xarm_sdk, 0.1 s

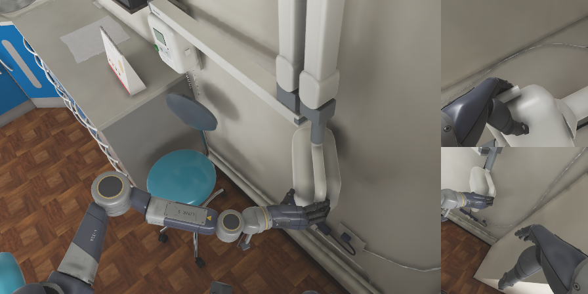R 461 -124 1289, 0 0 -100, 100 0 0, 96, tips 15 -12 123, 21 106 124, 4 106 125, -13 107 122, -28 104 102. L 724 100 1116, 93 27 -26, -28 96 1, 84, tips 16 0 125, 21 -101 125, 4 -97 126, -13 -97 122, -27 -102 103. Camera 345 -207 1979, 29 56 -78, 77 -62 -15
right.set_servo_cartesian([461.1, -123.7, 1288.7, -179.8, -0.1, 89.9])
right.set_gripper_position(850)
right.move_thumb(14.9, -12.0, 123.1)
right.move_index(21.1, 105.6, 124.2)
right.move_middle(3.9, 106.3, 125.3)
right.move_ring(-12.6, 106.7, 121.6)
right.move_little(-28.2, 104.3, 102.2)
left.set_servo_cartesian([724.4, 100.2, 1116.0, 177.5, 74.9, -166.4])
left.set_gripper_position(743)
left.move_thumb(16.1, 0.1, 125.0)
left.move_index(20.8, -101.2, 125.2)
left.move_middle(3.9, -96.5, 125.8)
left.move_ring(-12.5, -97.2, 121.7)
left.move_little(-27.2, -102.1, 103.5)

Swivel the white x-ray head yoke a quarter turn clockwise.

right.set_servo_cartesian([461.2, -122.5, 1288.9, -179.8, 0.0, 89.9])
left.set_servo_cartesian([714.8, 121.6, 1115.3, 178.9, 75.1, -173.5])
left.set_gripper_position(611)
left.move_thumb(16.1, -24.9, 125.0)
left.move_index(20.8, -86.1, 128.2)
left.move_middle(3.9, -89.5, 125.8)
left.move_ring(-12.5, -93.2, 121.7)
left.move_little(-28.3, -99.1, 105.5)
